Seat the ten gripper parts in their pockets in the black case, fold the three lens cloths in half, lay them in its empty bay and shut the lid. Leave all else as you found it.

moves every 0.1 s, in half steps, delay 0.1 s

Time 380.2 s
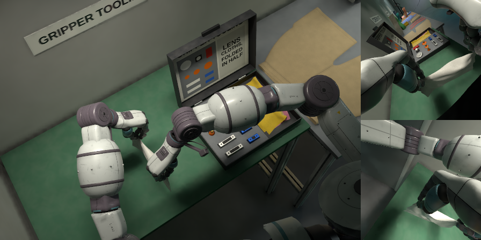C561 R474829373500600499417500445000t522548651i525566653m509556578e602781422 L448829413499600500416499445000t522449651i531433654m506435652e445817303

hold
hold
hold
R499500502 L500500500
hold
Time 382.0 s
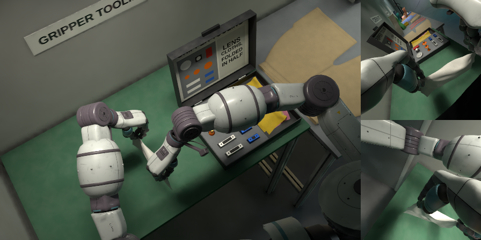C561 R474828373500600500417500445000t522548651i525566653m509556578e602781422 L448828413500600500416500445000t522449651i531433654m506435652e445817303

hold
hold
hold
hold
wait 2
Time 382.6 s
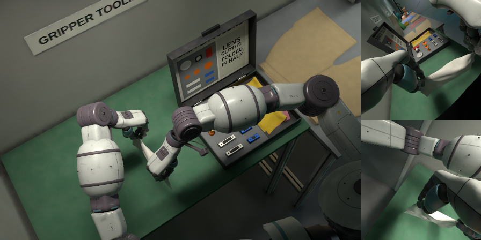C561 R474828373500600500417500445000t522548651i525566653m509556578e602781422 L448829413499600500416500445000t522449651i531433654m506435652e445817303

hold
hold
hold
hold
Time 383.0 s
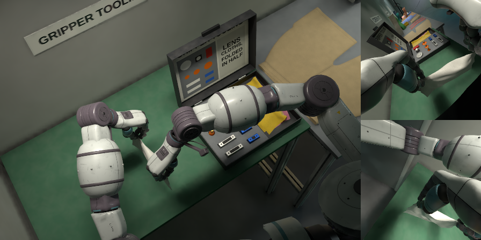C561 R474828373500600500417500445000t522548651i525566653m509556578e602781422 L448828413499600500416500445000t522449651i531433654m506435652e445817303

hold
hold
hold
hold
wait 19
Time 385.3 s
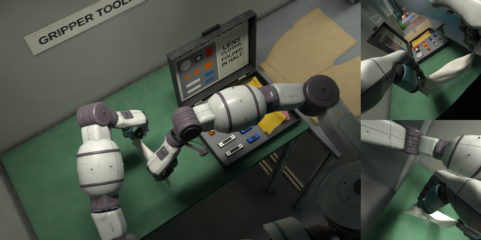C561 R474829373500600500417500445000t521549651i525566653m509556578e602781422 L448829413499600500416500445000t522449651i531433654m506435652e445817303

hold
hold
hold
hold
hold
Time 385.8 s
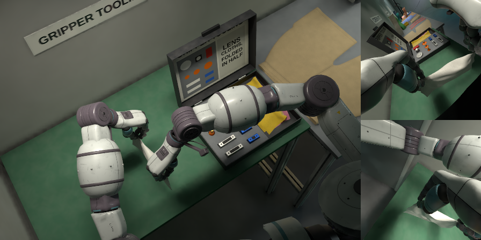C561 R474829373500600500417500445000t521549651i525566653m509556578e602781422 L448828413499600500416500445000t522449651i531433654m506435652e445817303

hold
hold
hold
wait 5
R510486506 L512490507
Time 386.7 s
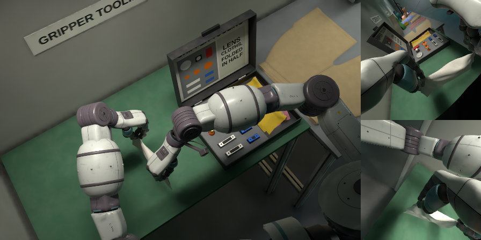C561 R474828373500600500417500445000t521549651i525566653m509556578e602781422 L448828413500600500416500445000t522449651i531433654m506435652e445817303

R522472514 L526478516
R537458521e537478515 L541468526
R546456529e545454512 L550462531
R550456531e552444510 L551464533
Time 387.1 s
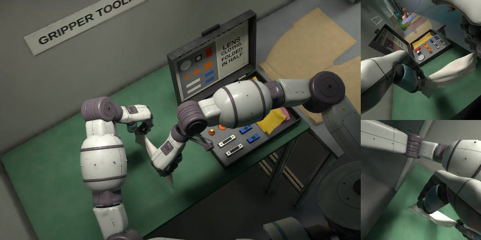C561 R481821377500600500417500445000t521549651i525566653m509556578e609776425 L455823418500600500416500445000t522449651i531433654m506435652e445817309

R550460531e552458513 L551470533
R551472530 L553480534
R551480533 L554488535
R554486535 L557490535
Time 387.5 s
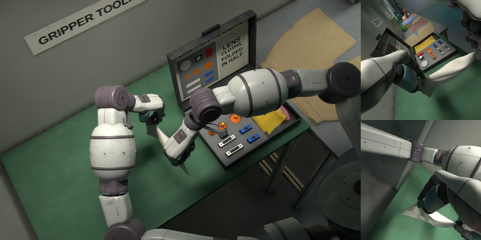C561 R491815383500600500417500445000t521549651i525566653m509556578e620771429 L466818425499600500416499445000t522449651i531433654m506435652e447817317

R556488536e551516527 L557490535
R557490535501500498500e552514525 L558490536e507496535
R557492538e553506521 L558494536
R559490539e557502519 L560494535
